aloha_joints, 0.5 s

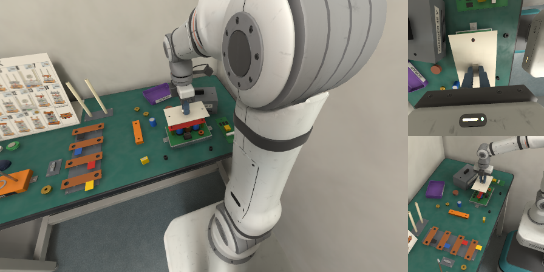R joints -4 3 113 0 64 -86, 466 29 143, 1 0 -100, -100 0 -1, 13. Torso joints 348. Camera -4 124 555, 60 -22 -77, -34 -94 0
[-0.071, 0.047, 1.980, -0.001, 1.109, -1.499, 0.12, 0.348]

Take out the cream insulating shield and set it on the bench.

[-0.004, 0.144, 1.667, -0.001, 1.323, -1.514, 0.00, 0.348]
